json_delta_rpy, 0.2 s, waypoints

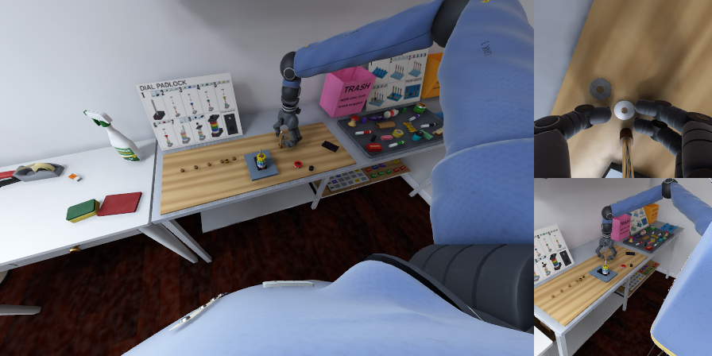R 808 -264 19, -1 1 -100, -87 -49 0, 32, tips 0 -28 158, 15 26 160, -15 26 160. Base. Camera 130 -21 637, 59 -13 -79, -21 -98 0

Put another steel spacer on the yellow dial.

{"arm": {"position": {"x": -0.4, "y": -0.7, "z": -8.0}, "rotation": {"roll": 0.0, "pitch": -0.1, "yaw": 0.0}, "thumb": {"thumb_x": 0.0, "thumb_y": 0.1, "thumb_z": -0.5}, "index": {"index_x": 0.0, "index_y": -0.2, "index_z": -0.3}, "middle": {"middle_x": 0.0, "middle_y": -0.1, "middle_z": -0.3}}}
